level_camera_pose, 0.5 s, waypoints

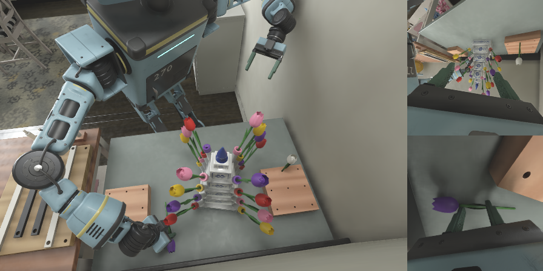R -165 832 92, 26 94 22, -66 1 75, 46. L 205 546 641, -45 57 -68, 83 -1 -56, 90. Base. Camera 853, -3 85 53, 100 3 0
R459708273526594522434501575046 L551637410455557432583499444090 B500500500

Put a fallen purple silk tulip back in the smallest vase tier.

R458707273526594523435500576046
